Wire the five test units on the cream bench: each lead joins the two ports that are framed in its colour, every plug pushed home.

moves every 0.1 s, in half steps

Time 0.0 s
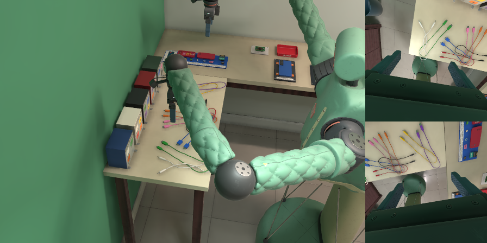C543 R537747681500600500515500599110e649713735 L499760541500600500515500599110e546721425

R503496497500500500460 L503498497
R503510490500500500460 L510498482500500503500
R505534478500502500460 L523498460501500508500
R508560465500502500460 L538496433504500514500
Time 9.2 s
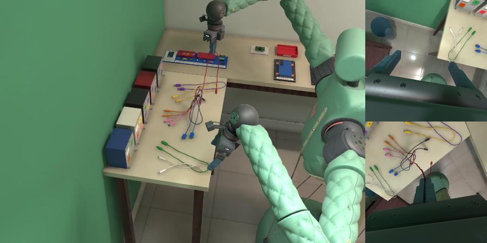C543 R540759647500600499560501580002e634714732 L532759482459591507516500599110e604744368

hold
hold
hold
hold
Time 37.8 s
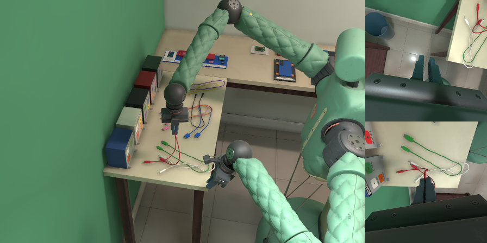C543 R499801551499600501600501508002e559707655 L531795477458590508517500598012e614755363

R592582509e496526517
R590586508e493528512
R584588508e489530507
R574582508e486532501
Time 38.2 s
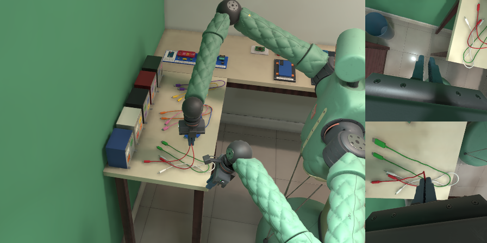C543 R517820552500600501600500508002e559710659 L530795477458590508517500598012e614756363

R565574507e486532498
R557566506e485530496
R550558506e485528493
R539546504e485526493
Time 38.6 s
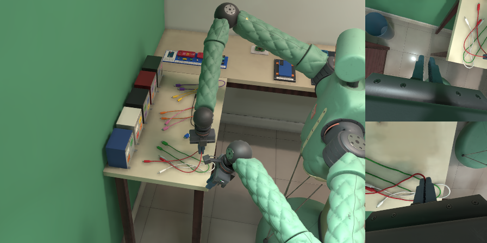C543 R528834553500600501600500508002e557715659 L530795477458590508517500598012e614756363

R533540504e487526494
R523528504e490522494
R517520501500500500514e491518492
R510510501e492514494
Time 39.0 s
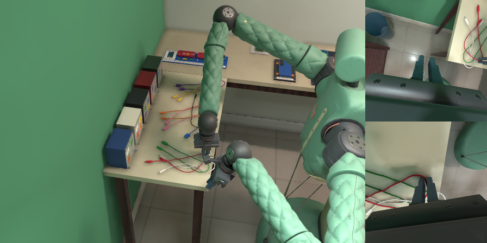C543 R532840554500600501600500508015e556718658 L530795477458590508517500598012e614756363

Re494508495
hold
hold
hold
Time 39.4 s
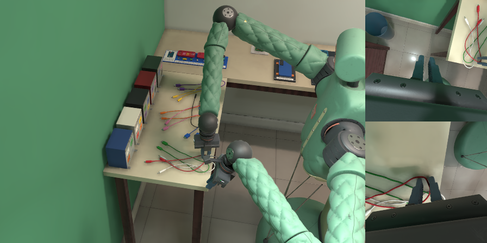C543 R533840554500600501600500508016e556718658 L530795477458590508517500598012e614755363

hold
hold
R500498503
hold
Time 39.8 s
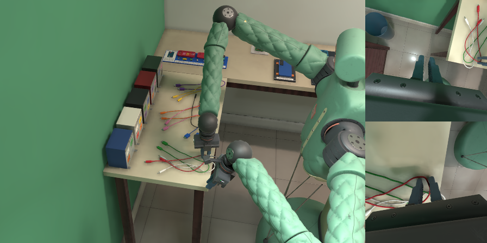C543 R532840554500600501600500508016e556718658 L530795477458590508517500598012e614755363

R500498503
hold
hold
hold
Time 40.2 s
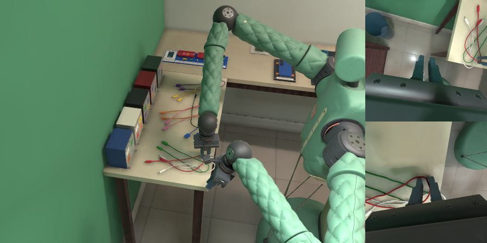C543 R532840554500600501600500508016e556718658 L530795477458590508517500598012e614755363

R502480501
R502460501
R503434503
R504424501e518464510
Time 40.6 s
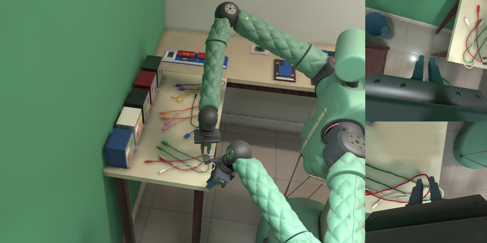C543 R532831554500600501600500508016e558714660 L530795477458590508517500598012e614755363

R503446500e515456489
Re509452468
Re506452458
Re506452455
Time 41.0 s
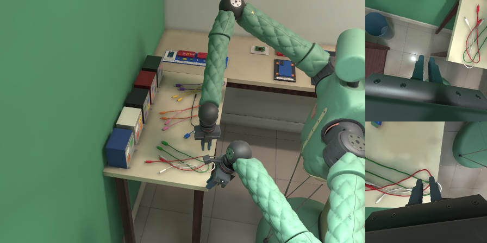C543 R532826554500600501600500508016e562703656 L530795477458590508517500598012e614756363

Re507454454
R502496504500500500507e509456455
R491490516500486500500e505486488
R476480535502466501500e501516530
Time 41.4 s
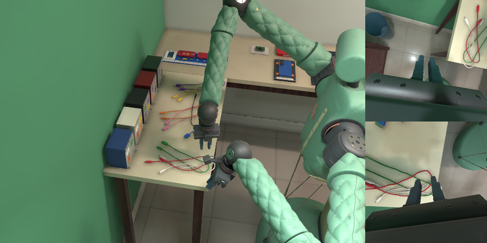C543 R531825555500600501599500515023e565693649 L531795477458590508517500598012e614755364

R461482556506446502500
R452496567507432504500
R448506571507422504500
R448508571509420505500e500540550
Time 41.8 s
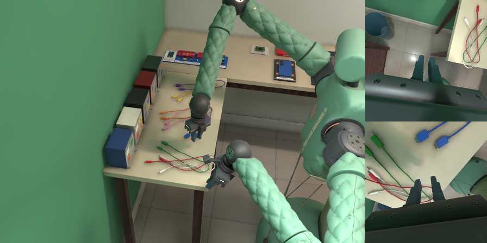C543 R522825567497600504583500555023e566700662 L530795478458590508517500598012e614755364

R448508571508420506500e504534545
R448508571506420508500e507534550
R447510573504420508500
R445510574502418510500e513574581
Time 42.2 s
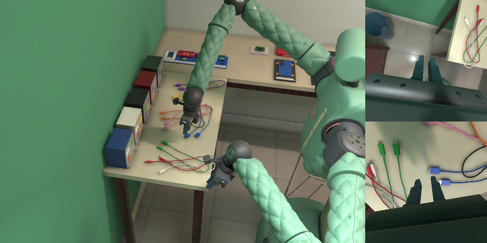C543 R510827582489599505540500592023e569706674 L531795477458590508517500598012e614755363

R445510574502418510500e516582584
R447510576502420510500e521568575
R446508570499420510500e522552561
R448508568498422509500e522554555
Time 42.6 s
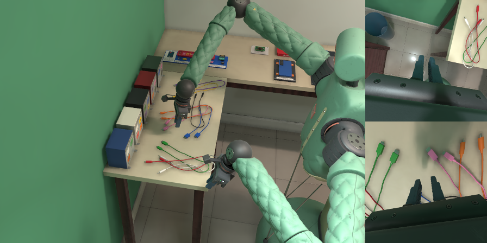C543 R497830599482598495475501597023e574719691 L530795477458590508517500598012e614755363

R448510568497422510500e523560556
R453510565495426509500e520560548
R466512550498446506500
R481508529499470504500
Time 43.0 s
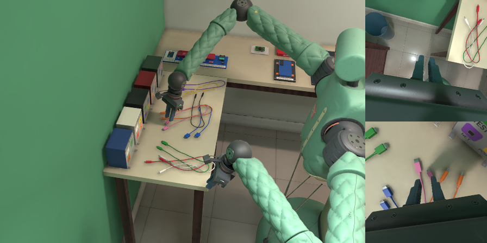C543 R488833610482597484436501577023e580729702 L530795478458590507517500598012e614756363

R494504508500488503500
R498504499499494502500e492538504
R501508493499492502500e495588519
R500510500e504636535
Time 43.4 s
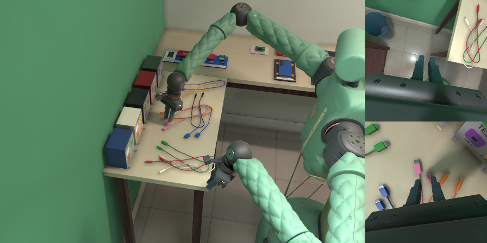C543 R487834610482597483432500573023e581738705 L531795477458590508517500598012e614756363

R496506517e511640533
R498500522e507594519 Le493490505
Re502542504
L504494498500500500500
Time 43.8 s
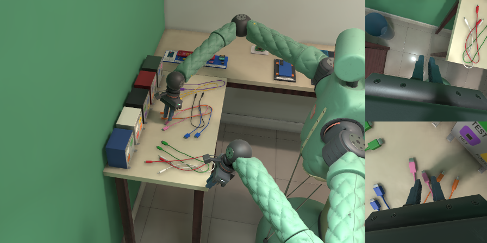C543 R487835613482597482431500573023e584756711 L531795478458590508517500598012e614755363

R504498498502500501500
hold
hold
hold
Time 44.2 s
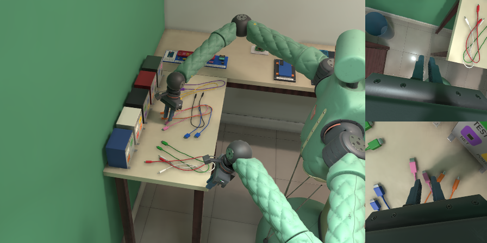C543 R487835612481597483431499573023e584756711 L531795477458591508517500598012e614756363

hold
R500498500e491498492
R498504499e488498490 Le491496505
R498508499498500499500e487502487
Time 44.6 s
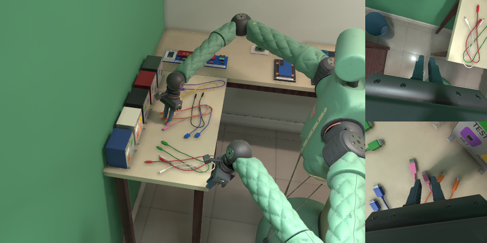C543 R486836612481597483431500573023e583755711 L531795477458591508517500598012e614755363

R500512500498502499500 Le489508504
R497506500 L500494503
R497506500499502502500
R502514501
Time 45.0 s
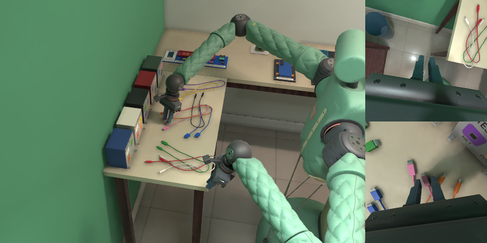C543 R485839612481597482432500574023e582755710 L531795478458591508517500598012e614756363

R500508500
R502508501
R502510501
R502508501
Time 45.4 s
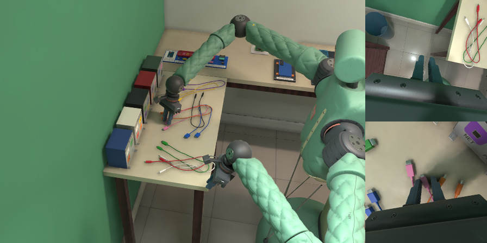C543 R485841612481597482432500574023e582757710 L530795477458591508517500598012e614756363

R503502500
hold
R502498501498500499477
R502498501
hold
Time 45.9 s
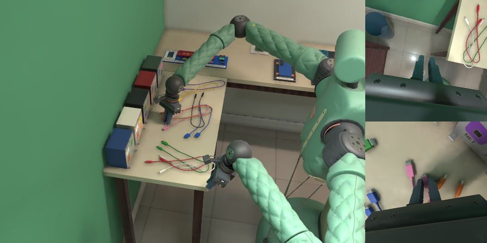C543 R485841612482597482432501574011e582757710 L531795477458591508517500598012e614756363

hold
hold
hold
R511482496502500501500
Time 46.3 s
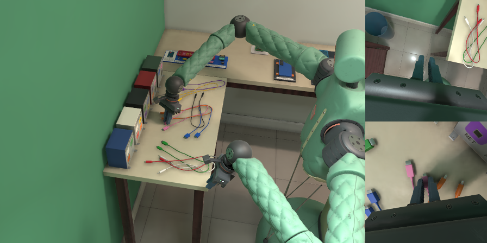C543 R485841612482597482432501574011e582757710 L530795477458591508517500598012e614756363

R523468488503498503500
R545468475500494503500
R565482463500492500500
R565500463500492500500
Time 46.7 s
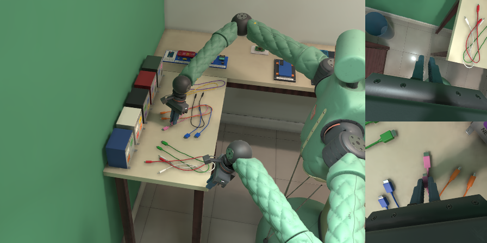C543 R494836607481597482430499571011e584755711 L531795477458591508517500598012e614756363

R553510468500492500500
R534520481
R516522493498498499515
R507514498
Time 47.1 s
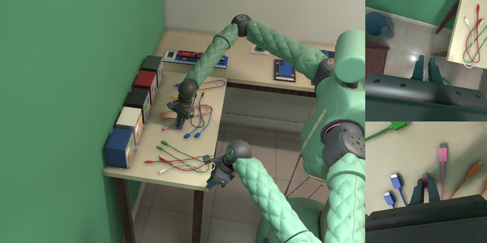C543 R501840602482597482427500569011e584757711 L530795477458591508517500598012e614756363

R504504501
hold
hold
hold
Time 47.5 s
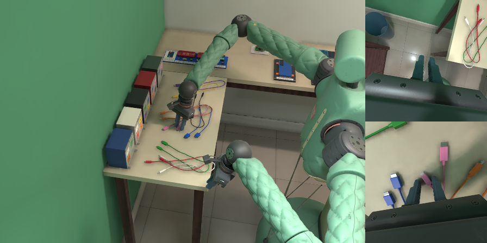C543 R501841602482597481427500569026e584757712 L531795477458591508517500598012e614756363

hold
hold
hold
R495480506499506502500
R488464514500514503500
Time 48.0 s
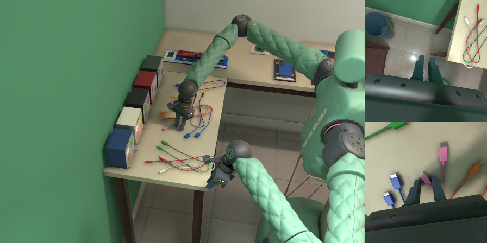C543 R501840603482596481428500570026e584757712 L530795477458591508517500598012e614756363

R478464523499530504500
R470474530497544503500e500490500
R464482537496552505500e498494499
R462484539498552506500e495496496
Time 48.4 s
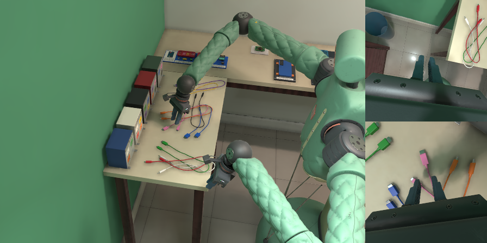C543 R495834608475596486450500587026e586754713 L531795477458591508517500598012e614756363

R461488540498552506500e494500495
R462490539498552506500e487498487
R465492536499548504500
R469496531500542506500
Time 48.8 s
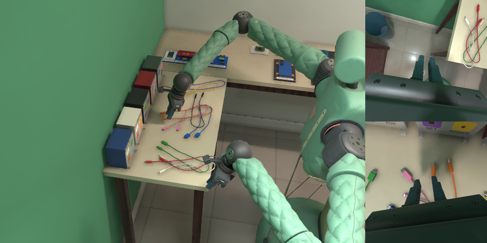C543 R487833615468595494481500598026e585753712 L531795478458591508517500598012e614757363

R475504526499530504500
R485512518500518503500
R494508510
hold
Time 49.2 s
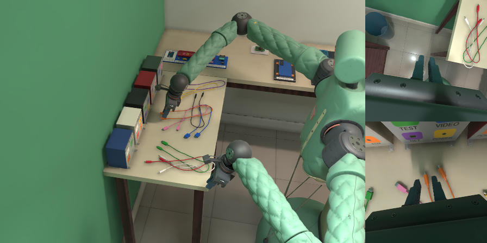C543 R482834620466594501500499600026e584754711 L530795478458591508517500598012e614756363

R503498503500500500500
hold
R502500501
R500512500
R500526500497500500500
